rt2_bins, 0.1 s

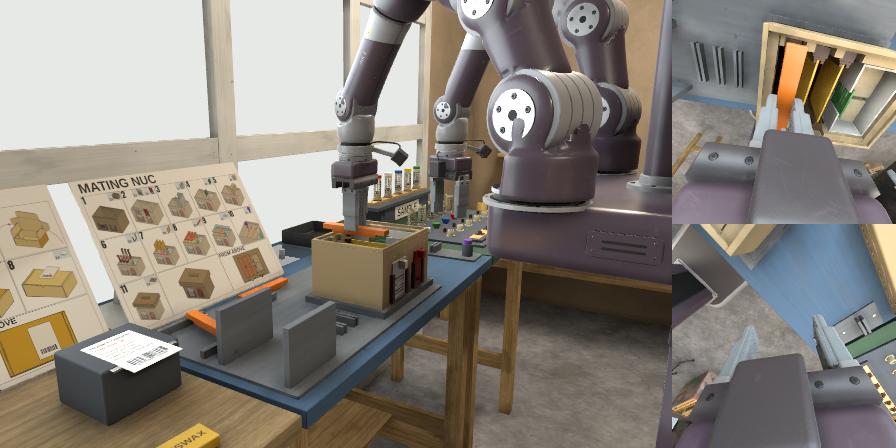R 370 -235 156, 0 0 -100, 90 -43 0, 70. L 438 43 165, 1 0 -100, 8 -100 0, 19. Base. Camera -121 855 379, 58 -78 -21, -80 -60 -1

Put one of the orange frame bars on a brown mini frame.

0 128 128 128 128 128 128 64 128 128 123 128 128 128 254 128 128 128
